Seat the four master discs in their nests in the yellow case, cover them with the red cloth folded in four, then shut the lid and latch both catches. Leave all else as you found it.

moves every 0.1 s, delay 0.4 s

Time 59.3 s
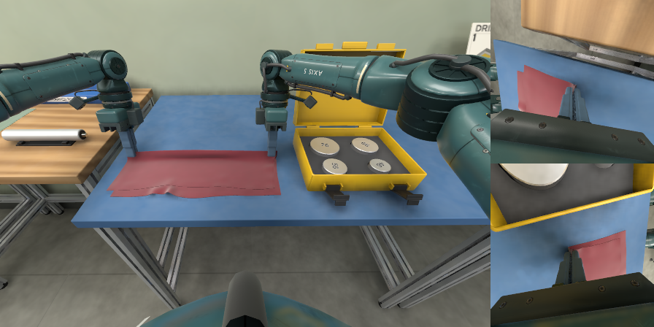C541 R516587359499597474501474403002e562527313 L423587357501597475499525597002e400531299 E500542

hold
R500501501500500500500 L500501501500500500500
hold
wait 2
R500500500 L500500500500500500500
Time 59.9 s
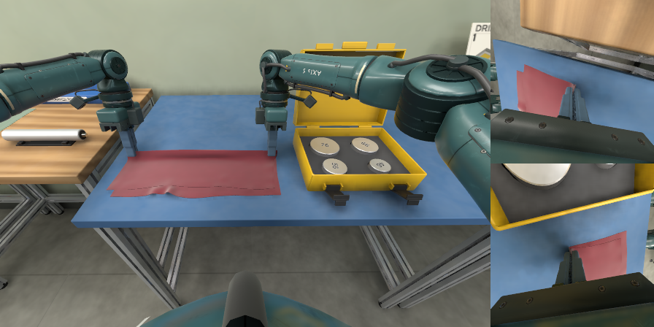C541 R516587359500597474501474403002e561527313 L423587357501597475499525597002e400531299 E500542

hold
hold
hold
R500500500 L500500500
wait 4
R500500500500500500520 L500500500500500500520
hold
hold
R500500500
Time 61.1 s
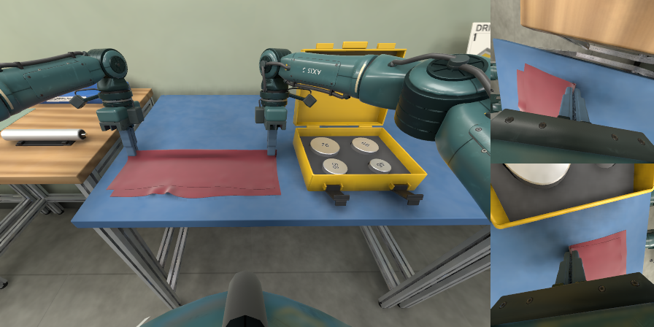C541 R516586359500597475501475403002e561527313 L423587357502597475499525597002e400531299 E500542

hold
hold
R501497502 L499497503
R502491508501501499500 L497490508501500501500
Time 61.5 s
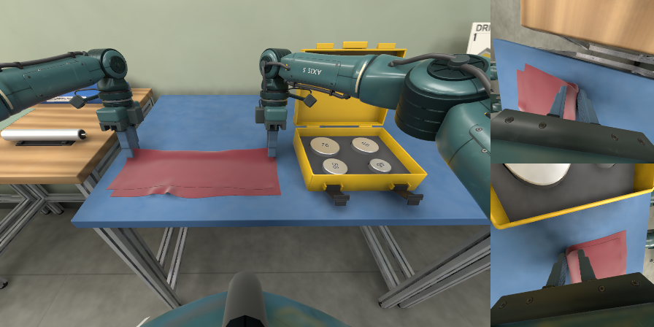C541 R516586359500597475501475403022e561527313 L423587357502597475499525597022e400531299 E500542

R502482509503501499500 L497481509503500501500
R501473504506500499500 L498472504506500501500
R500470500507500500500 L499469499507500500500
R500474498506500500500 L500474498506500500500
R500484499504500500500 L500484499504500500500
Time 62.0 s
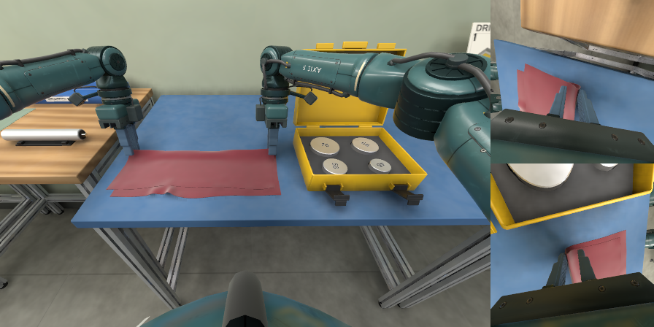C541 R516584360500597475501475403022e560527313 L422585358501597476499524597022e401530300 E500542

R500493500 L500493500
hold
hold
R500500500
